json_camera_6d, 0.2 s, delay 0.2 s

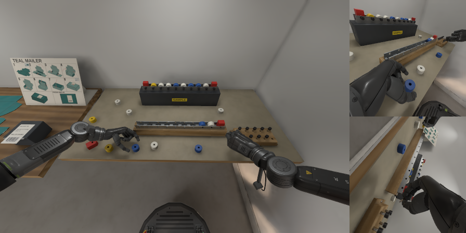R 284 93 583, 32 -32 89, -94 -25 24, 5, tips 16 35 124, 24 56 125, 6 55 125, -10 43 56, -22 42 51. L -208 137 614, 64 73 24, -51 63 -58, 35, tips 15 -12 124, 15 -81 125, 7 -43 74, -10 -40 66, -22 -39 60. Base. Head 0 45. Camera 586, 0 -68 -73
{"right": {"position": [0.284, 0.093, 0.583], "rotation": [-0.145, 0.912, 0.384, -0.937, -0.251, 0.243], "gripper": 0.005, "thumb": [0.016, 0.035, 0.124], "index": [0.024, 0.056, 0.125], "middle": [0.006, 0.055, 0.125], "ring": [-0.010, 0.043, 0.056], "little": [-0.022, 0.042, 0.051]}, "left": {"position": [-0.208, 0.137, 0.614], "rotation": [0.573, -0.251, -0.780, -0.511, 0.634, -0.580], "gripper": 0.035, "thumb": [0.015, -0.012, 0.124], "index": [0.015, -0.081, 0.125], "middle": [0.007, -0.043, 0.074], "ring": [-0.010, -0.040, 0.066], "little": [-0.022, -0.039, 0.060]}, "base": [0.000, 0.000, 0.000], "head": [-0.001, 0.783]}

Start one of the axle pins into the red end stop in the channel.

{"right": {"position": [0.251, 0.102, 0.603], "rotation": [0.264, 0.772, 0.578, -0.960, 0.150, 0.237], "gripper": 0.000, "thumb": [0.016, 0.052, 0.118], "index": [0.022, 0.047, 0.122], "middle": [0.006, 0.048, 0.121], "ring": [-0.010, 0.043, 0.056], "little": [-0.022, 0.042, 0.051]}, "left": {"position": [-0.208, 0.137, 0.615], "rotation": [0.573, -0.256, -0.779, -0.512, 0.630, -0.584], "gripper": 0.035, "thumb": [0.015, -0.012, 0.124], "index": [0.015, -0.081, 0.125], "middle": [0.007, -0.043, 0.074], "ring": [-0.010, -0.040, 0.066], "little": [-0.022, -0.039, 0.060]}, "base": [0.000, 0.000, 0.000], "head": [-0.001, 0.783]}
